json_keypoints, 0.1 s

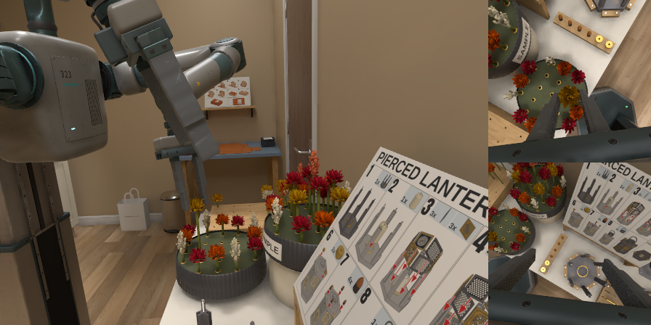R 515 -390 417, 34 16 -93, 43 -90 0, 128. L 435 -113 223, 14 -15 -98, -74 -67 -1, 38. Base. Camera 613 -780 475, -8 97 -23, 100 7 -5
{"right": {"points": [473.8, -409.6, 528.5, 482.8, -323.3, 417.4, 546.9, -456.7, 417.6]}, "left": {"points": [417.5, -94.4, 340.7, 413.1, -132.2, 223.2, 456.5, -93.3, 223.5]}, "base": [0.0, 0.0, 0.000]}

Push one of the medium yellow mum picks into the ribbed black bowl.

{"right": {"points": [473.7, -410.0, 528.3, 482.7, -323.8, 417.2, 546.8, -457.2, 417.4]}, "left": {"points": [417.6, -95.2, 336.2, 415.5, -130.9, 218.7, 454.4, -96.0, 219.1]}, "base": [0.1, 0.1, 0.000]}
